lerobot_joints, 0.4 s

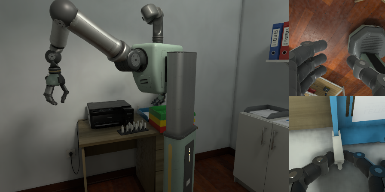R joints 67 62 -117 38 -17 16 31, 567 -767 90, 47 -22 -85, 48 87 4, 6, tips 0 -10 141, 23 78 145, 0 14 146, -23 78 145. L joints -1 121 -4 122 -68 23 -145, 375 469 370, -1 0 -100, 0 -100 0, 31, tips 0 25 145, 23 -23 146, 0 -24 147, -23 -23 146. Torso joints 817. Base. Camera -594 919 582, 62 -76 -19, -77 -63 -1
{"right_j1.pos": 67.1, "right_j2.pos": 62.1, "right_j3.pos": -116.7, "right_j4.pos": 38.0, "right_j5.pos": -17.0, "right_j6.pos": 16.2, "right_j7.pos": 30.7, "right_grip.pos": 5, "right_thumb_x.pos": 0.0, "right_thumb_y.pos": -10.1, "right_thumb_z.pos": 141.4, "right_index_x.pos": 23.0, "right_index_y.pos": 77.8, "right_index_z.pos": 144.8, "right_middle_x.pos": 0.0, "right_middle_y.pos": 13.6, "right_middle_z.pos": 145.6, "right_ring_x.pos": -23.0, "right_ring_y.pos": 77.9, "right_ring_z.pos": 144.8, "left_j1.pos": -1.3, "left_j2.pos": 121.1, "left_j3.pos": -4.1, "left_j4.pos": 121.6, "left_j5.pos": -68.5, "left_j6.pos": 23.5, "left_j7.pos": -144.7, "left_grip.pos": 24, "left_thumb_x.pos": 0.0, "left_thumb_y.pos": 24.6, "left_thumb_z.pos": 145.0, "left_index_x.pos": 23.0, "left_index_y.pos": -23.4, "left_index_z.pos": 146.4, "left_middle_x.pos": 0.0, "left_middle_y.pos": -23.6, "left_middle_z.pos": 146.8, "left_ring_x.pos": -23.0, "left_ring_y.pos": -23.2, "left_ring_z.pos": 146.4, "t1.pos": 817.4, "forward.pos": 0.0, "left.pos": 0.0, "turn_left.pos": 0.0}

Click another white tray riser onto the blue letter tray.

{"right_j1.pos": 71.2, "right_j2.pos": 66.1, "right_j3.pos": -116.8, "right_j4.pos": 44.9, "right_j5.pos": -20.2, "right_j6.pos": 13.1, "right_j7.pos": 28.5, "right_grip.pos": 0, "right_thumb_x.pos": 0.0, "right_thumb_y.pos": 18.3, "right_thumb_z.pos": 124.0, "right_index_x.pos": 23.0, "right_index_y.pos": 77.9, "right_index_z.pos": 144.8, "right_middle_x.pos": 0.0, "right_middle_y.pos": -33.7, "right_middle_z.pos": 109.8, "right_ring_x.pos": -23.0, "right_ring_y.pos": 77.6, "right_ring_z.pos": 144.9, "left_j1.pos": -0.5, "left_j2.pos": 121.0, "left_j3.pos": -4.6, "left_j4.pos": 121.8, "left_j5.pos": -68.6, "left_j6.pos": 23.5, "left_j7.pos": -144.8, "left_grip.pos": 24, "left_thumb_x.pos": 0.0, "left_thumb_y.pos": 25.1, "left_thumb_z.pos": 144.6, "left_index_x.pos": 23.0, "left_index_y.pos": -23.1, "left_index_z.pos": 146.4, "left_middle_x.pos": 0.0, "left_middle_y.pos": -24.0, "left_middle_z.pos": 146.7, "left_ring_x.pos": -23.0, "left_ring_y.pos": -22.9, "left_ring_z.pos": 146.3, "t1.pos": 817.0, "forward.pos": 0.1, "left.pos": 0.0, "turn_left.pos": 0.0}
